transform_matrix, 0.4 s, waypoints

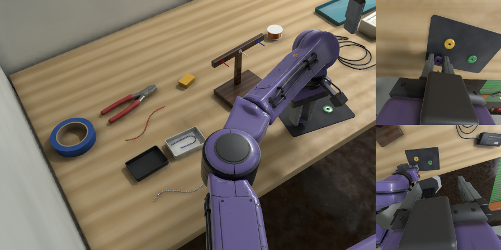R 509 -293 263, 0 0 -100, 0 -100 0, 94. L 504 -153 31, 0 0 -100, -5 -100 0, 24. Camera 21 323 758, 62 -23 -76, -42 -90 -7
right matrix: 1.000 -0.001 0.001 0.509 -0.001 -1.000 0.003 -0.293 0.001 -0.003 -1.000 0.263; gripper: 0.094
left matrix: 0.999 -0.054 0.001 0.504 -0.054 -0.999 0.001 -0.153 0.001 -0.001 -1.000 0.031; gripper: 0.024

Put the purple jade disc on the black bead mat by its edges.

left matrix: 0.999 -0.054 -0.003 0.504 -0.054 -0.999 0.001 -0.153 -0.003 -0.001 -1.000 0.024; gripper: 0.001
